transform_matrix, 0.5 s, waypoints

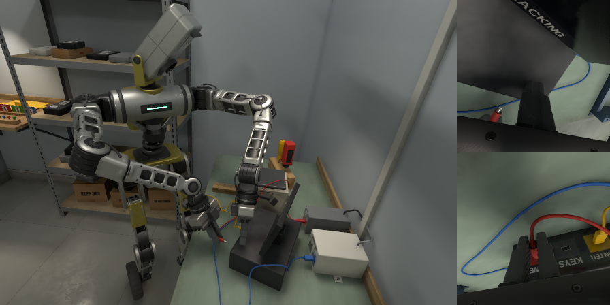R 503 61 51, 40 30 -87, -55 84 3, 10. L 582 108 93, 34 -25 -91, 73 -54 42, 0. Base. Camera 1020 -239 697, -75 47 -47, 51 86 5
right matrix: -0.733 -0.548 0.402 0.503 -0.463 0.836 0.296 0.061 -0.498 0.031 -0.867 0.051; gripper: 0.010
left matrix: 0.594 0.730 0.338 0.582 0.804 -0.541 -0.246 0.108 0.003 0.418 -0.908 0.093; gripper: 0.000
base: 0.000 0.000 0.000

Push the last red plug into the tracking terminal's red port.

right matrix: -0.732 -0.547 0.406 0.515 -0.464 0.837 0.292 0.070 -0.499 0.025 -0.866 0.031; gripper: 0.001
left matrix: 0.594 0.729 0.339 0.575 0.804 -0.541 -0.246 0.108 0.004 0.419 -0.908 0.071
base: 0.000 0.000 0.001
